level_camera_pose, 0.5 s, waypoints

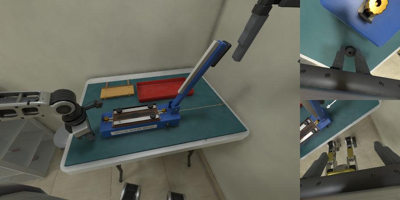R 232 98 205, 0 100 0, 99 0 -16, 110. L -258 458 225, -1 100 0, 54 0 -84, 23. Base. Head 9 47. Camera 495, 0 73 68, 100 0 0
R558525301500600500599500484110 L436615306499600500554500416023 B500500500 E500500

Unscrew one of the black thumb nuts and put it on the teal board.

L436617306500600500554500416037 E499499
